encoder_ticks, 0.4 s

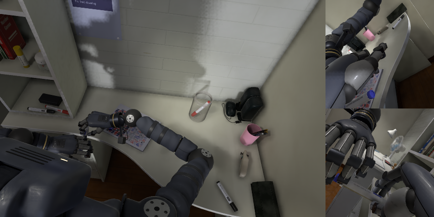R joints 58 31 -72 104 112 -37 -48, 426 90 152, -9 57 -82, -1 82 57, 12, tips 15 33 124, 23 60 126, 6 60 125, -10 43 56, -22 42 51. L joints 89 70 -113 142 83 -19 -19, 324 86 137, 13 -32 -94, -11 93 -34, 0, tips 65 -96 80, 23 -80 105, 5 -84 111, -13 -78 106, -32 -69 91. Torso joints 627. Camera -19 -201 957, 61 -2 -79, 8 -99 9
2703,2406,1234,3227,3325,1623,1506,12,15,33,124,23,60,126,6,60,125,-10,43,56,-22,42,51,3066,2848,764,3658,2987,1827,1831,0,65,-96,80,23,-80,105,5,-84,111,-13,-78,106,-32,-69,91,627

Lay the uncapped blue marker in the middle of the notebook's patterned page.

2703,2406,1234,3227,3325,1623,1507,0,17,42,121,23,55,124,6,56,123,-11,42,56,-21,41,52,3080,2866,771,3671,3023,1812,1810,0,65,-96,80,23,-80,105,5,-84,111,-13,-78,105,-32,-69,91,627
